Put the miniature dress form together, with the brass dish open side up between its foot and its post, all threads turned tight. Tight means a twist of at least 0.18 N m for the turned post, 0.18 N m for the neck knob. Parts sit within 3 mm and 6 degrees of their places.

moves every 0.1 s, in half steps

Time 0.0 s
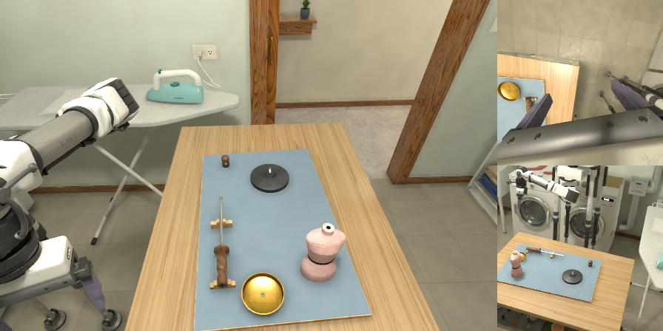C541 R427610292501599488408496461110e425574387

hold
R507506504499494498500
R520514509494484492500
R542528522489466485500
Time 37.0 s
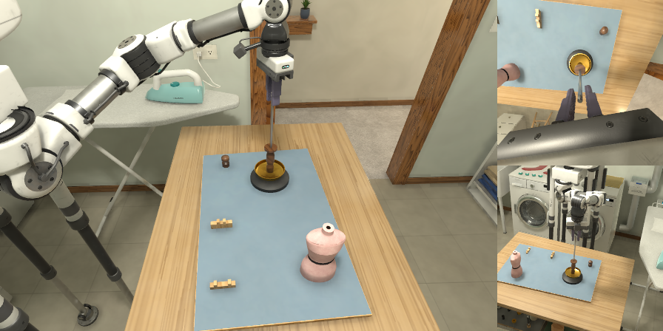C541 R513597424500600500453500588019e428567433

R500500500500374500500
R500500500500372500500
R500500500500372498500
R500500500500374498500
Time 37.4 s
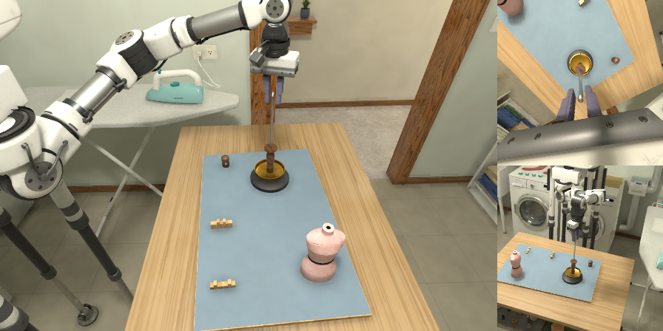C541 R514597424500600500402500521019e427564433

R500500502500374500500
R500498502498374500500
R500500500499372498500
R500500500500372498500
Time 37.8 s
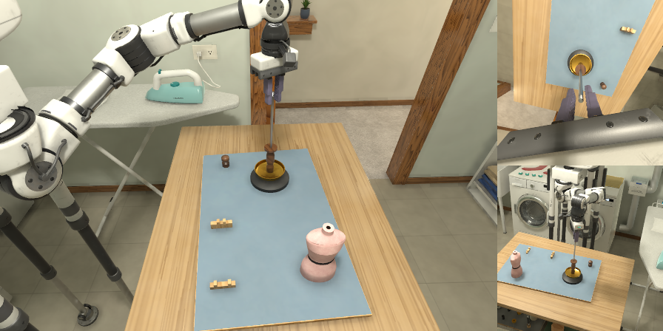C541 R513597424500600500421500439019e426561432

R500500502500374500500
R500500502498374500500
R498500500499374498500
R498498500500372498500
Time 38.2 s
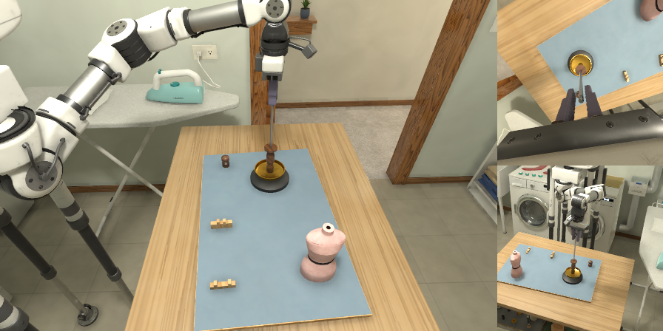C541 R513597424500600499495499400019e425558431

R498498500500372500500
R500498500498372500500e499494498
R500500500499374498500
R500502500500374498500e501506504
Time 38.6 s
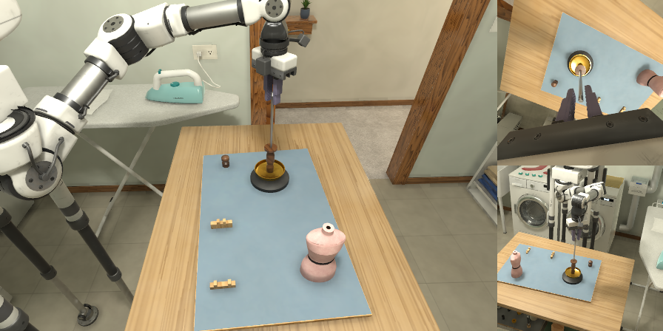C541 R513597425500600499574499433019e424555430

R500500498500374500500
R500500498498374500500e500502500
R500500500500372500500e502504500
R500500500500372500500
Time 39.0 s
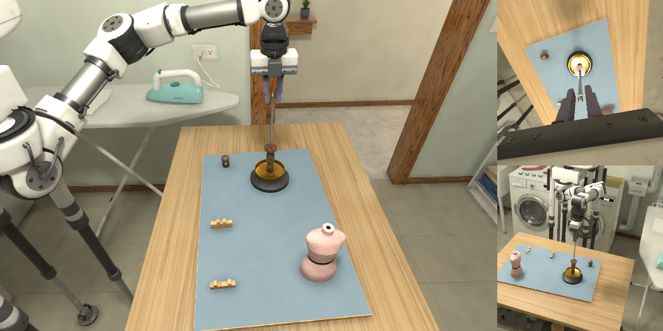C541 R513597424500600500599500513019e424556430

R500500498500374500500
R500500500499382498481
R500500500499422498500
R500500500500466500500
